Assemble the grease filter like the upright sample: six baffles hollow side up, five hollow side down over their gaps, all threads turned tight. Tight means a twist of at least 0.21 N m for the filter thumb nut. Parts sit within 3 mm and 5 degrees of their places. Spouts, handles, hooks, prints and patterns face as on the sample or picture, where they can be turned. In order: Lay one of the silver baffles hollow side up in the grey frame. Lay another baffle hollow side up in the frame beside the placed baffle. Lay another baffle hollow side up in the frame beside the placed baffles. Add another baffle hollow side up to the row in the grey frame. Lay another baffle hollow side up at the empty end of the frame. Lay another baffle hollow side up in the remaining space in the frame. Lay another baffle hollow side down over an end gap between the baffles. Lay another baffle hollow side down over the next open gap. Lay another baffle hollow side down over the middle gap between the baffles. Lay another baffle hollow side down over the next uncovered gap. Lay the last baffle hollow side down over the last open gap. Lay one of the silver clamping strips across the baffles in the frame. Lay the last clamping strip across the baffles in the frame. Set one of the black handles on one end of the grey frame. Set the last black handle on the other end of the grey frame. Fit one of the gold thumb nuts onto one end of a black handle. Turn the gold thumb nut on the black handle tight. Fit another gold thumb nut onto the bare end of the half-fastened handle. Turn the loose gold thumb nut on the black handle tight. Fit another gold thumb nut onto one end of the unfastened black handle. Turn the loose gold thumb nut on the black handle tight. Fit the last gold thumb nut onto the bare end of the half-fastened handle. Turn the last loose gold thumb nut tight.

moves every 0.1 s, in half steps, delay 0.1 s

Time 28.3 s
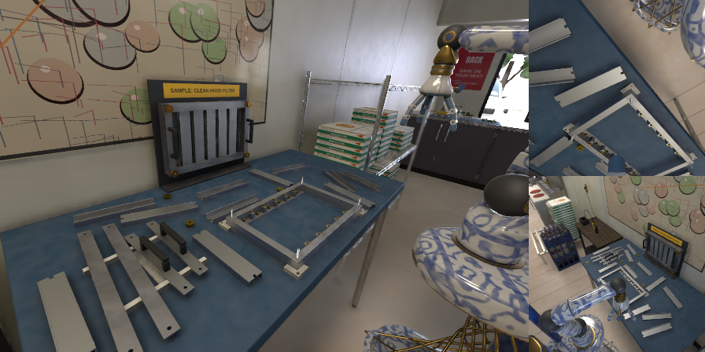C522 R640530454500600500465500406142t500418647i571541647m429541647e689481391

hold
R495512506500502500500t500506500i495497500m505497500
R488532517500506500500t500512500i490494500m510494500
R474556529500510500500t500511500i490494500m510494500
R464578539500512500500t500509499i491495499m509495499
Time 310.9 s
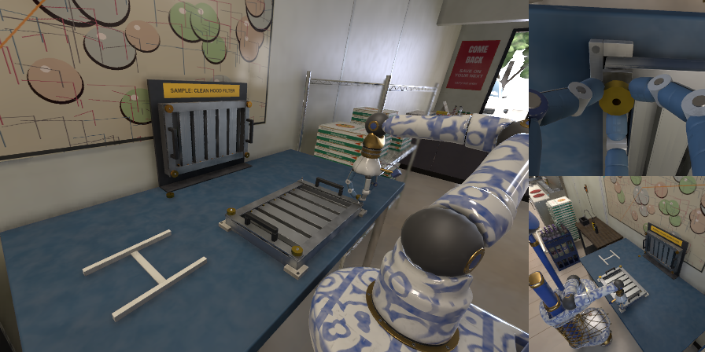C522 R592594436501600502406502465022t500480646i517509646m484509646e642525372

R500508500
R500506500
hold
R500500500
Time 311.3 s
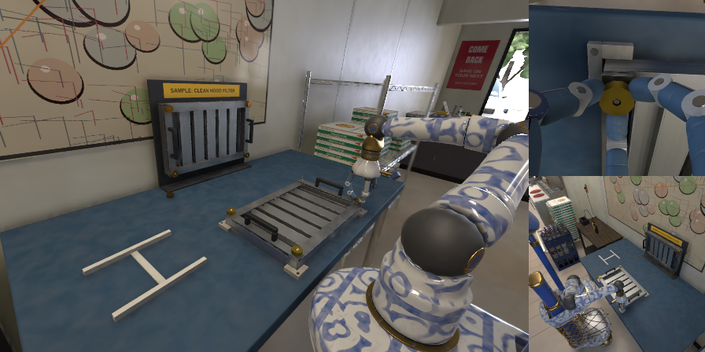C522 R592596436501600502406502465022t500481646i517509646m484509646e642525373

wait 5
R500500500500524500500
R500500500499552502500
R500500500499582502500e489476495
R500500500500602500500
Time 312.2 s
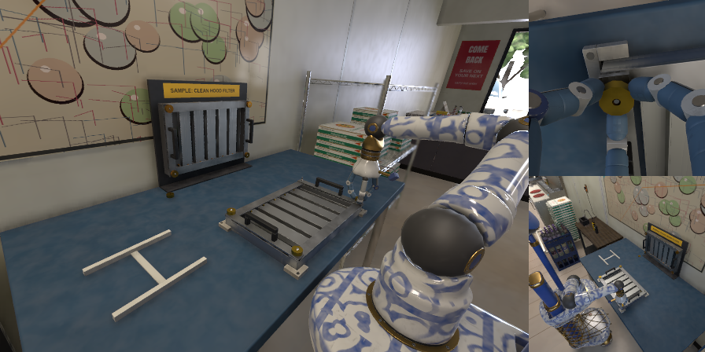C522 R592596436501600501400501499022t500481646i517509646m484509646e641522372

R500500500498614499500e476462497
R499500502499614502500
R499500502499616502500e477464495
R500500500500614500500
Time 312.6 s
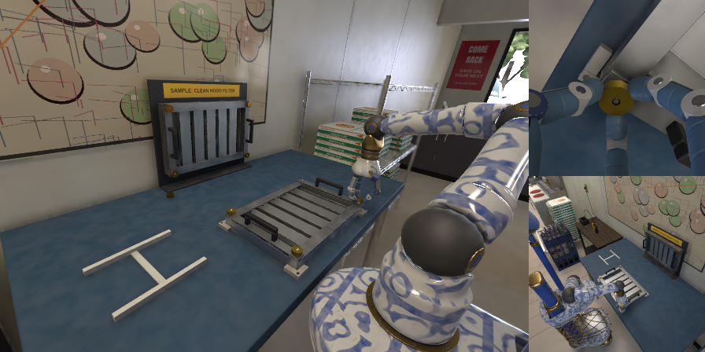C522 R592596436501600500433501574022t500480646i517508646m484509646e635514371

R499500502500614500500e473464495
R497500501500616500500
R497500501500616500500e468466494
R497500501500616500500
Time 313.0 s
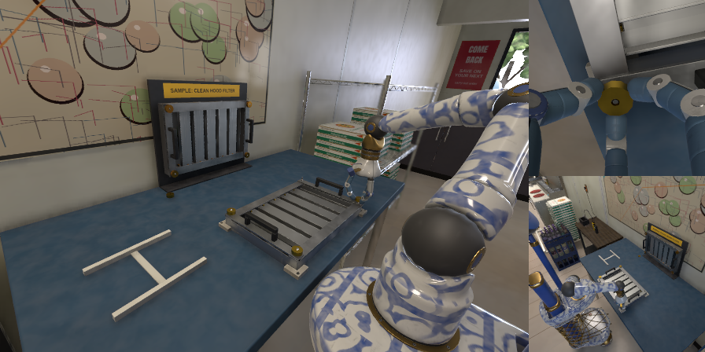C522 R593596436501600499512501599022t500480646i516508646m484509646e629506370

R497500501502616501500e465468492
R497500501502614501500
R496500502502614501500t500509496i494494497m507495496e462470497
R496500502500616500500
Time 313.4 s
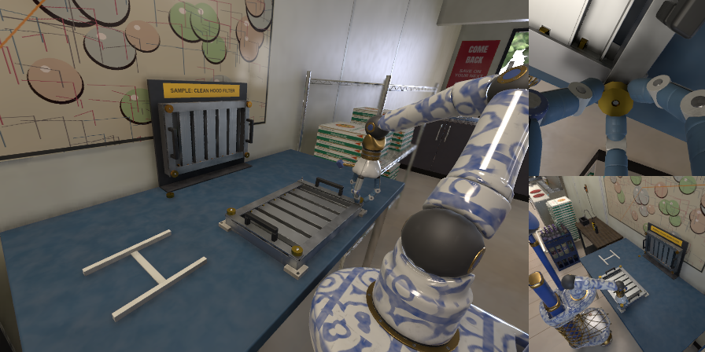C522 R593596436500600499583500556022t500480646i516509646m483509646e621499369

R498500503500614500500e461474499
R498500503500614500500
R498500503500614500500e461480499
R498500503501610498500t500506497i496495497m506496497
